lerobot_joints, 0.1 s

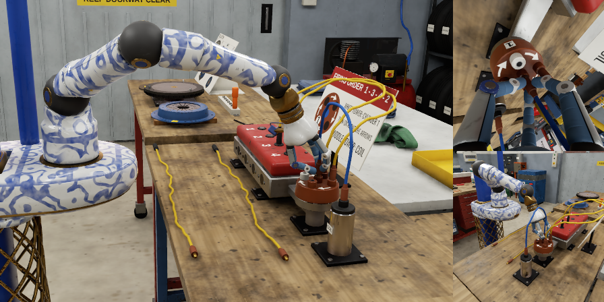R joints 61 61 66 89 -70 43 21, 662 -200 983, 48 -2 -88, 88 2 48, 12, tips 0 -13 143, 12 8 144, -13 8 144. Torso joints 582. Base. Camera 150 -1378 1437, 22 92 -31, 98 -22 2
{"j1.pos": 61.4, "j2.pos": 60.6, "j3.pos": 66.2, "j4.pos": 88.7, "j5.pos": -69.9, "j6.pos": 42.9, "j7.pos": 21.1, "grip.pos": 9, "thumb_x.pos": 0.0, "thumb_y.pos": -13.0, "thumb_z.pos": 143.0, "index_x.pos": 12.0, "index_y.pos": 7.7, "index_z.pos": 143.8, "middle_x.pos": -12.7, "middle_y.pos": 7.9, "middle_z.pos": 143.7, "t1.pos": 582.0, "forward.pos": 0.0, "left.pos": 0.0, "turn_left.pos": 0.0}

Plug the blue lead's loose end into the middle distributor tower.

{"j1.pos": 62.0, "j2.pos": 60.3, "j3.pos": 65.6, "j4.pos": 90.2, "j5.pos": -71.1, "j6.pos": 40.7, "j7.pos": 22.6, "grip.pos": 0, "thumb_x.pos": 0.0, "thumb_y.pos": -9.9, "thumb_z.pos": 141.9, "index_x.pos": -1.3, "index_y.pos": 4.1, "index_z.pos": 136.9, "middle_x.pos": 0.8, "middle_y.pos": 3.5, "middle_z.pos": 136.8, "t1.pos": 581.8, "forward.pos": 0.2, "left.pos": -0.1, "turn_left.pos": 0.0}
